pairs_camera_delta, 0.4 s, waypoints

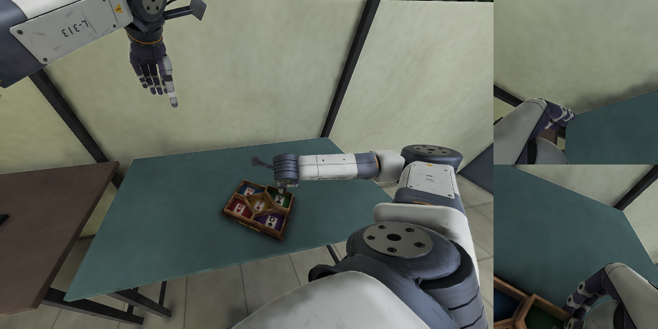R 139 101 657, -3 77 63, 48 -55 69, 0, tips 14 39 124, 24 52 125, 6 54 125, -10 43 56, -22 42 51. L -210 -185 440, 0 75 66, 54 56 -63, 96, tips 15 12 123, 21 -106 124, 4 -106 125, -13 -107 122, -28 -104 102. Base. Camera 563, 0 -75 -66

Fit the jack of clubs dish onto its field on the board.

R: position x=+0 y=+8 z=+8 rotation rx=-0.1 ry=+0.0 rz=+0.0 thumb thumb_x=+2 thumb_y=+16 thumb_z=-6 index index_x=-2 index_y=-8 index_z=-4 middle middle_x=+0 middle_y=-7 middle_z=-3 ring ring_x=+0 ring_y=+0 ring_z=+0 little little_x=+0 little_y=+0 little_z=+0 | L: position x=+0 y=+0 z=+0
